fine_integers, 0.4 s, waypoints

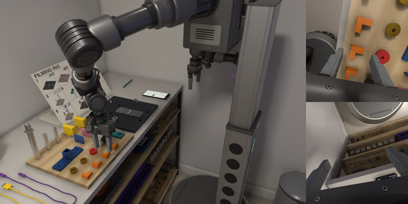R 226 -222 97, 0 0 -100, 0 100 0, 110. L 331 476 70, -6 5 -100, 99 11 -6, 53. Base. Camera -258 1043 703, 46 -75 -48, -86 -51 -2
22644,-22173,9678,1,-31412,-4,11000,33076,47569,6973,-20447,-22748,53,5252,0,0,0

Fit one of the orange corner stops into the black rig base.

22611,-22193,9679,0,-31415,-3,11000,33018,47578,3223,-20612,-22944,190,5252,7,0,2
